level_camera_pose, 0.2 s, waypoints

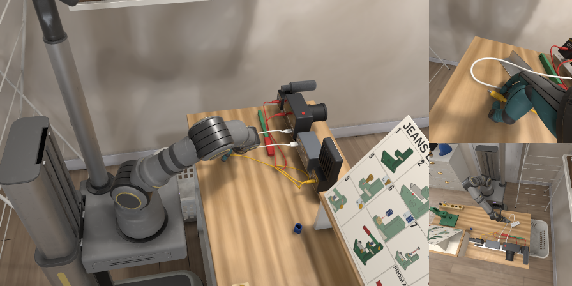R 30 1030 974, -45 89 -4, 24 17 96, 11, tips 14 22 91, 15 56 91, 5 36 62. Base. Camera 1030, 0 70 71, 100 0 0
R507758494455589496524517596011t500500500i500500500m500500500 B500500500

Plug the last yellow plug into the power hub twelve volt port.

R507758493455589495524518595005t500505500i500496501
